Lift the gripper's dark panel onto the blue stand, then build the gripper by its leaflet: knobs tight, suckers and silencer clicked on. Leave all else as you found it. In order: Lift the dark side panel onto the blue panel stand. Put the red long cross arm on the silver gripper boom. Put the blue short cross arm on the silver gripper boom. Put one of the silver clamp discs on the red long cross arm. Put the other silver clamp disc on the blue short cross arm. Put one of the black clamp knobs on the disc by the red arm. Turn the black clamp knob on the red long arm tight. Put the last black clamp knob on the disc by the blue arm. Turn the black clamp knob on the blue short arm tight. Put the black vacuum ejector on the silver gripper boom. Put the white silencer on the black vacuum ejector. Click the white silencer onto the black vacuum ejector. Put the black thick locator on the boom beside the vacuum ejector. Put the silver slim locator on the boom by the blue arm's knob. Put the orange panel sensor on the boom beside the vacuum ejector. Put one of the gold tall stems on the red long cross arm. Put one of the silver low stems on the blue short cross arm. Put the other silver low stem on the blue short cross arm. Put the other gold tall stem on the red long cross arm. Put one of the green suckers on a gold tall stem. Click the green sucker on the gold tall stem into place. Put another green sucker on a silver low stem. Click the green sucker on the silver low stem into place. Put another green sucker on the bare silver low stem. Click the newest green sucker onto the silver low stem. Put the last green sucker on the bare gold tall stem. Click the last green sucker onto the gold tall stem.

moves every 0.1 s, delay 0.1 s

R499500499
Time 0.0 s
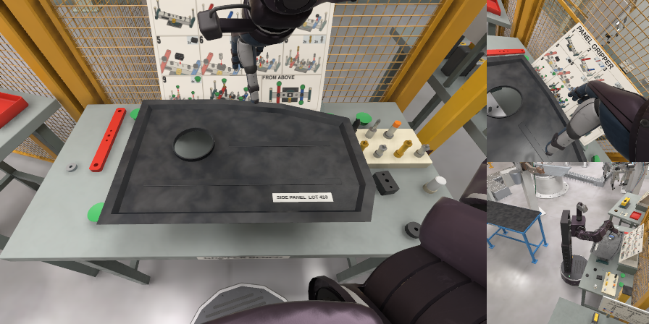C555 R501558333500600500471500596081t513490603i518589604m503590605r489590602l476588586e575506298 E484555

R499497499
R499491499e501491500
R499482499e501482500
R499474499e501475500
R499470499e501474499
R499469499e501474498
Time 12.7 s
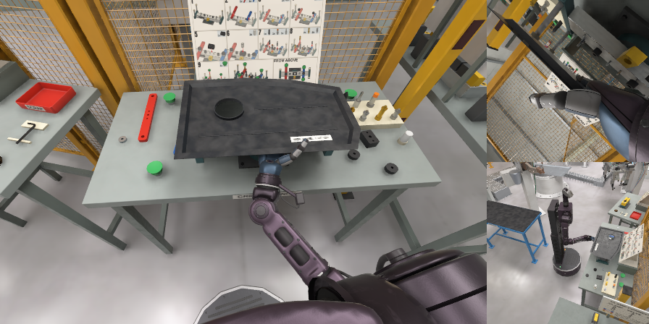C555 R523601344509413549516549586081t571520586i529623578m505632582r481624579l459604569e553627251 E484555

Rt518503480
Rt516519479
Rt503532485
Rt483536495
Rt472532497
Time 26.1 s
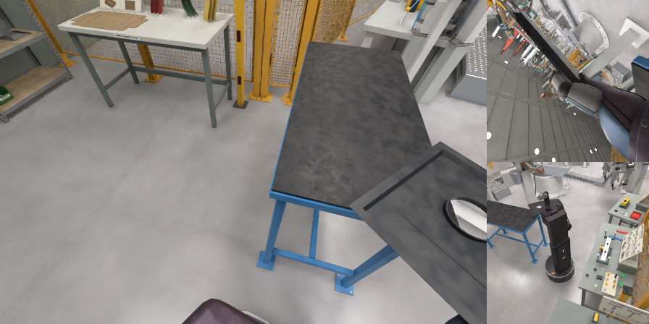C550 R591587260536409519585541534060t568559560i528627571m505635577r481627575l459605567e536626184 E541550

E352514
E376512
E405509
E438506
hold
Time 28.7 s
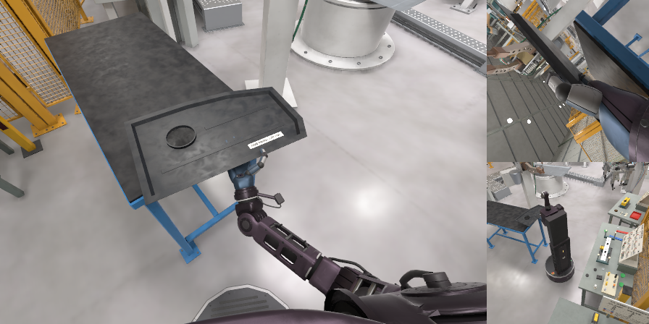C555 R497612341482410539481542589066t569552560i528627572m505636577r481627575l459606567e554625258 E492555

R473521514503489501500
R477526511503491501500
R485530507503494502500
R492528503
R497517500
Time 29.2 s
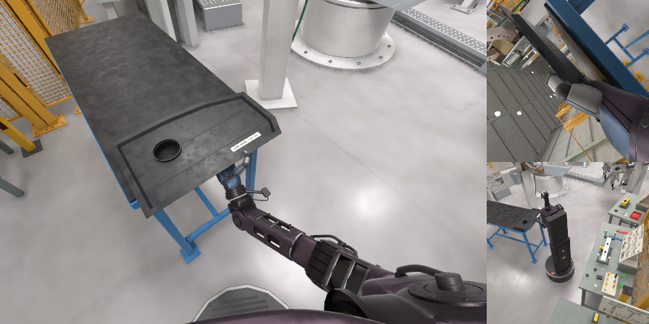C555 R486626347474410536469543585066t569552560i528627572m505635577r481627575l459606567e545622270 E492555

hold
hold
hold
hold
R504500497504499506500
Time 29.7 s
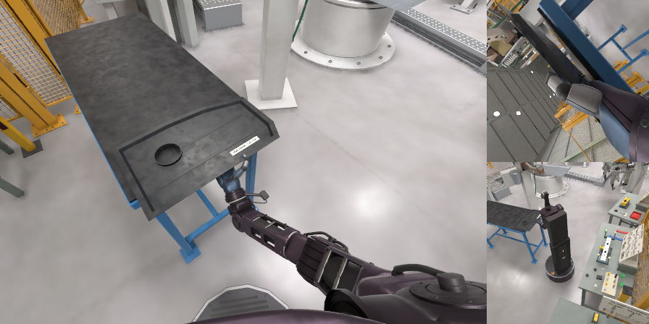C555 R486630347474410536469543585066t569552560i528627572m505636576r481627575l459606567e540622272 E492555

R508506496505498509500
R508508496505498510500
R504506497505499508500
R501504498
R500502497
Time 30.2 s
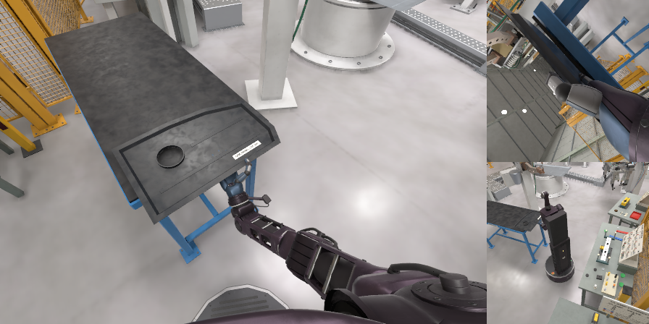C555 R489636346480408534464539585067t570552560i528627572m505636576r481627575l459606567e535621274 E492555

hold
hold
R500494498502501504500
R500494498502501505500
R500494498502500505500
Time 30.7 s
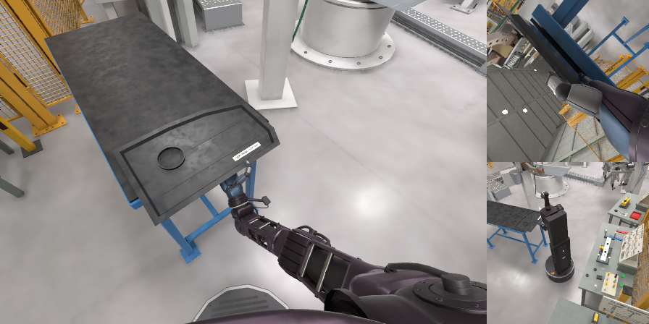C555 R489637347481408534464539585066t570552560i528627572m505635577r481627575l459606567e531620275 E492555

hold
R500494498502500504500
hold
hold
R500493498503500504500t509481510i500500499m500500499r500500499l500500501
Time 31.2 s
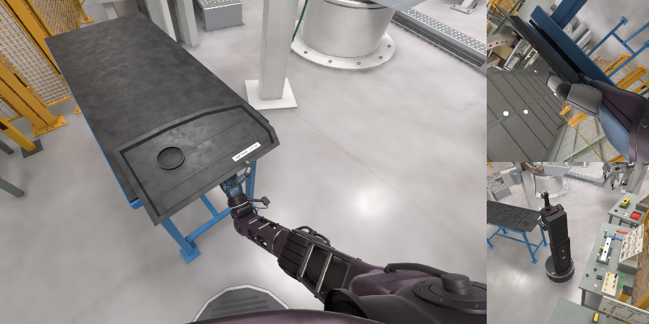C555 R489637347482408535464539584066t570552560i528626573m505635577r481627575l459606566e531620275 E492555

Rt510472508
R500494498t512470506m500500501r500500501
R500499497499500499500t506482502l500500499
Rt503492501
Rr500499502
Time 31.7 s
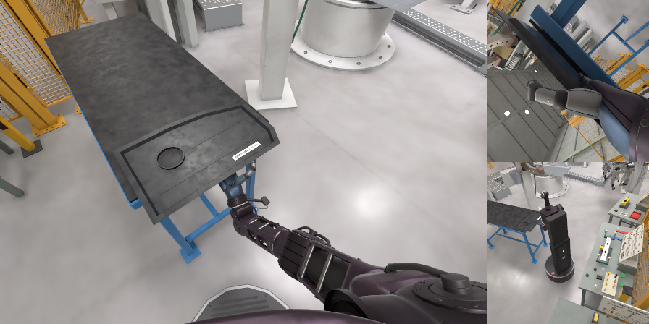C555 R489637346482408536463540584081t583521569i528627572m505636576r481627574l459606566e531620275 E492555

R500497499t500499501r500500501
Rt500500501
hold
hold
R499499499i501500500e499501502
R499504499e499506502
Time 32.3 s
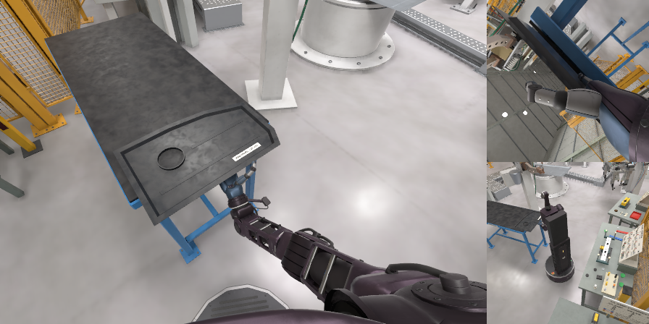C555 R489637346482408536464540584081t583520570i528627572m505636577r481627574l459606566e533620274 E492555

R499510499e499512502
R500513499i499500500e499514500
R500510500i499500500e500510500
hold
hold
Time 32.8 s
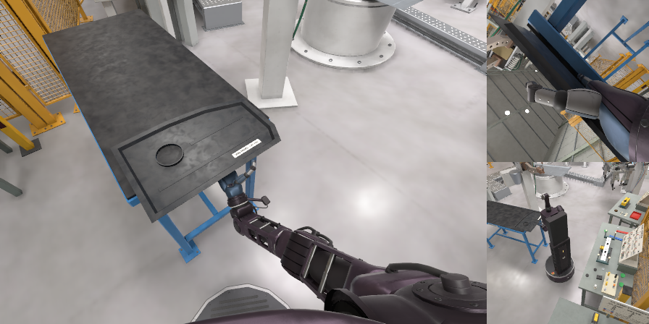C555 R489636347483408534463538585081t583520570i528626574m506630584r481626576l460605568e532620275 E492555

hold
R510503486
R521503472
R530503463t500501501
R530501463t499504502
R529501463t498505502l500501499
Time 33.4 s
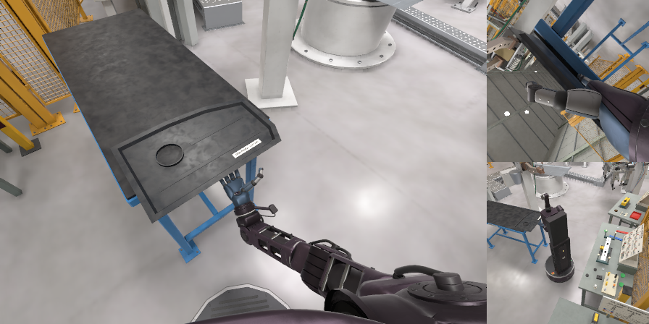C555 R495636338483408535463539584081t583520570i528625574m505635578r481626576l460605568e545624268 E492555

R526500465500500499500t499505502
R520500477501501493500t499503501
R515499490501502486500
R511498499501502480500t500501501
R510498500501502477500
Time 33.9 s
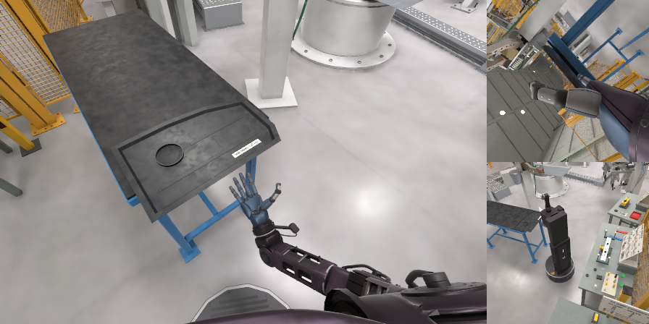C555 R507636326475410535468542585081t581526573i528626574m505635578r481626576l459606567e561624257 E492555

R509498499503501475500
R509497498504501474500
R508496498505500472500t500499500
R507495499507499471500
R506495499509498470500
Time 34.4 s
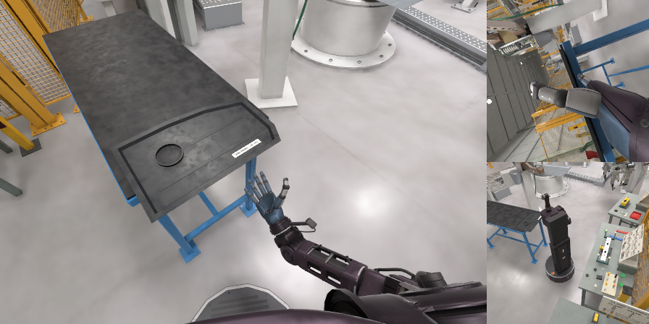C555 R511636325440427532489547588081t582527574i528626574m505635578r481626576l459606567e576618254 E492555

R505495499510498468500
R504495499512497467500
R502494498513496466500
R501494498514495465500
R500494498515495465500
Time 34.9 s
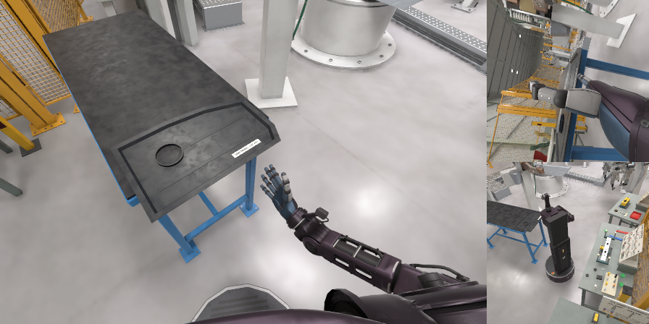C555 R512634324409464519507531595081t582526573i528626574m505635578r481626576l460606567e588610254 E492555

R499494498516494465500
R497494498517493465500
R496494499517492465500
R495494499517491465500
R493494499516491465500
